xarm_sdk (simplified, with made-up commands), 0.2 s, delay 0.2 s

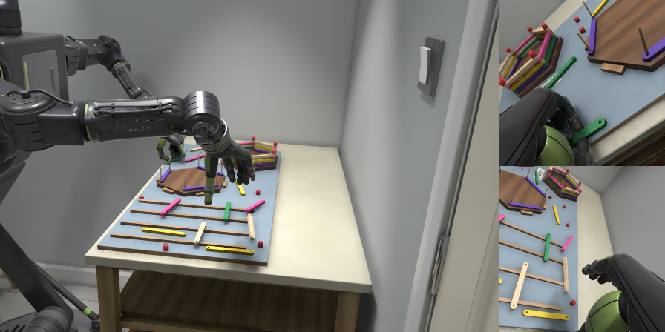R 619 -231 177, 2 7 -100, 33 94 7, 96, tips 15 -12 123, 21 106 124, 4 106 125, -13 107 122, -28 104 102. L 342 362 7, 0 -1 -100, -100 3 0, 1, tips 18 -34 106, 19 -58 107, 6 -43 71, -10 -40 63, -21 -40 57. Base. Camera 760 -1135 557, -9 94 -34, 99 11 5
right.set_servo_cartesian([618.5, -230.5, 176.6, 176.0, -0.3, 160.6])
right.set_gripper_position(850)
right.move_thumb(15.0, -12.1, 123.1)
right.move_index(21.1, 105.7, 124.2)
right.move_middle(4.0, 106.4, 125.3)
right.move_ring(-12.5, 106.7, 121.6)
right.move_little(-28.1, 104.4, 102.2)
left.set_servo_cartesian([342.2, 361.6, 7.2, 179.9, -0.6, -91.4])
left.set_gripper_position(9)
left.move_thumb(17.8, -34.5, 105.5)
left.move_index(18.8, -57.8, 107.1)
left.move_middle(6.2, -43.2, 70.9)
left.move_ring(-10.0, -40.4, 63.1)
left.move_little(-21.0, -39.6, 56.9)
base.move(0.0, 0.0, 0.0)

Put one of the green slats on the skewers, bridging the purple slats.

right.set_servo_cartesian([618.4, -230.5, 176.7, 176.0, -0.3, 160.6])
right.move_thumb(14.9, -12.0, 123.1)
right.move_index(21.1, 105.6, 124.3)
right.move_ring(-12.6, 106.7, 121.6)
left.set_servo_cartesian([342.5, 359.7, 9.3, 179.9, -0.6, -92.5])
left.set_gripper_position(0)
left.move_thumb(17.8, -38.1, 104.4)
left.move_index(18.8, -54.1, 105.9)
left.move_middle(6.2, -43.2, 65.9)
left.move_ring(-10.0, -40.4, 59.2)
left.move_little(-20.8, -39.4, 53.3)
